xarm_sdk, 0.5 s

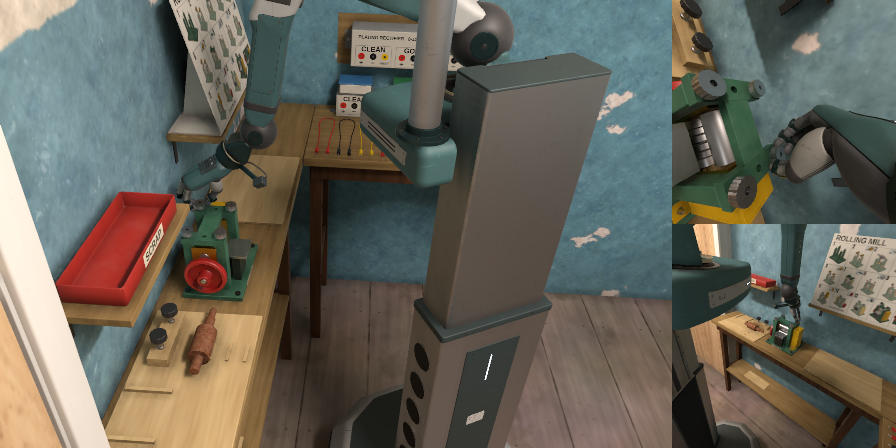R 317 491 168, 37 5 -93, 5 100 7, 17, tips 14 31 124, 24 64 125, 6 63 125. Base. Camera -797 646 890, 75 -33 -58, -39 -92 2
arm.set_servo_cartesian([316.5, 491.3, 167.5, 175.4, 21.7, 175.5])
arm.set_gripper_position(153)
arm.move_thumb(14.1, 31.0, 123.6)
arm.move_index(23.8, 63.6, 125.1)
arm.move_middle(6.0, 63.0, 125.0)
base.move(0.0, 0.0, 0.0)

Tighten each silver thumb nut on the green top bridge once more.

arm.set_servo_cartesian([318.3, 491.7, 168.3, 175.7, 2.2, 153.5])
arm.set_gripper_position(6)
arm.move_thumb(18.2, 52.2, 116.0)
arm.move_index(21.9, 52.3, 121.6)
arm.move_middle(5.7, 51.1, 120.4)
